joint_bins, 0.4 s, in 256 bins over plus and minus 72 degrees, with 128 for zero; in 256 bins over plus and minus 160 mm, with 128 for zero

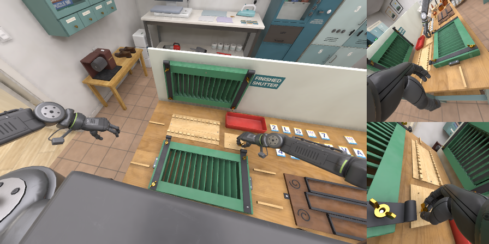R joints 64 56 -105 87 104 -20 -41, 487 -241 39, 0 0 -100, 57 82 0, 8, tips 12 28 104, 19 49 105, 5 48 105, -8 33 49, -18 33 44. L joints 80 110 -103 120 118 -48 -67, 304 394 211, 0 0 -100, -51 86 0, 53, tips 13 -6 104, 20 -72 105, 6 -72 105, -8 -34 55, -18 -33 50. Torso joints 830. Base. Camera 124 16 689, 56 13 -82, 22 -98 0

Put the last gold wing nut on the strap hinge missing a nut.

135 142 129 147 136 114 108 0 128 128 128 128 128 128 128 128 128 128 129 127 128 129 128 128 128 128 128 128 128 128 169 128 128 128 128 128 128 128 128 128 128 128 128 128 128 128 128 128 128 128
